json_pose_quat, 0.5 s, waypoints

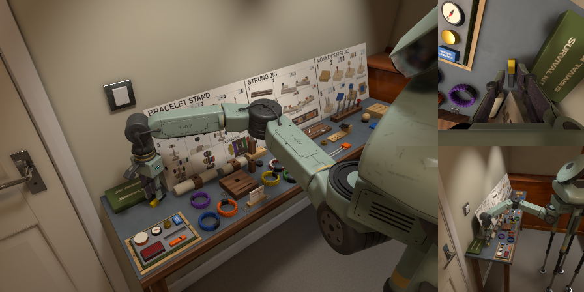R 792 115 870, 0 -1 -100, 99 17 0, 24. Base. Camera 162 450 1474, 58 -61 -54, -74 -66 -5
{"arm": {"position": [0.792, 0.115, 0.870], "rotation": [0.001, 0.644, 0.765, -0.003], "gripper": 0.024}, "base": [0.000, 0.000, 0.000]}

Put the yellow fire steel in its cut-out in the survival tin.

{"arm": {"position": [0.793, 0.114, 0.852], "rotation": [0.002, 0.644, 0.765, -0.002]}}
